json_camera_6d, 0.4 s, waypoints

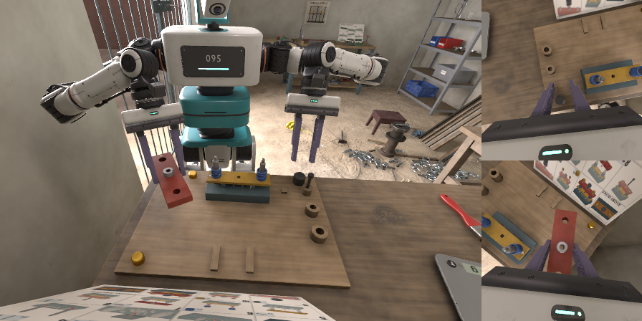R -180 35 553, 16 95 26, -88 26 -40, 56. L 173 -9 612, -7 96 28, -99 -9 6, 38. Base. Camera 1390, 3 -80 -60
{"right": {"position": [-0.180, 0.035, 0.553], "rotation": [0.450, 0.164, -0.878, -0.878, 0.261, -0.401], "gripper": 0.056}, "left": {"position": [0.173, -0.009, 0.612], "rotation": [-0.079, 0.273, -0.959, -0.994, -0.091, 0.056], "gripper": 0.038}, "base": [0.000, 0.000, 0.000]}

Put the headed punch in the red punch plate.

{"right": {"position": [-0.126, 0.006, 0.562], "rotation": [0.662, 0.062, -0.747, -0.700, 0.406, -0.587], "gripper": 0.046}, "left": {"position": [0.210, 0.014, 0.629], "rotation": [-0.077, 0.238, -0.968, -0.994, -0.091, 0.057], "gripper": 0.038}, "base": [0.000, 0.000, 0.000]}
